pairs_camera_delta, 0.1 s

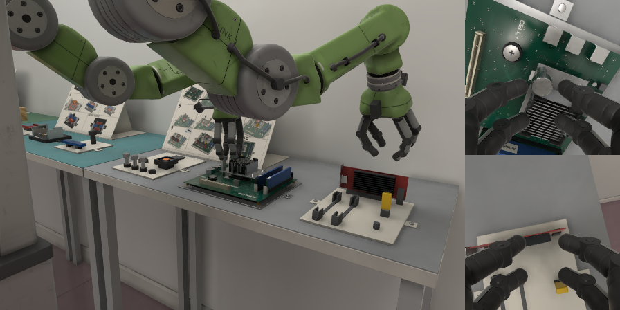R 335 -16 762, 29 80 52, 71 19 -68, 30, tips 18 -23 147, 18 23 147, -18 23 147, -18 -23 147. L -6 -6 949, 6 97 23, 26 -24 94, 27, tips 19 21 147, 18 -21 147, -18 -20 147, -18 20 147. Base. Camera 1192, 1 -97 -25

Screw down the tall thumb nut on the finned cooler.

R: position x=+0 y=+0 z=+0 grip=+1 thumb thumb_x=+0 thumb_y=-1 thumb_z=+0 index index_x=+0 index_y=+1 index_z=+0 middle middle_x=+0 middle_y=+0 middle_z=+0 ring ring_x=+0 ring_y=+0 ring_z=+0 | L: position x=-1 y=-2 z=+9 rotation rx=+0.3 ry=-29.0 rz=-7.4 grip=+1 thumb thumb_x=+0 thumb_y=+0 thumb_z=+0 index index_x=+0 index_y=+0 index_z=+0 middle middle_x=+0 middle_y=+0 middle_z=+0 ring ring_x=+0 ring_y=+0 ring_z=+0 | base forward=+0 left=+0 turn_left=+0.0
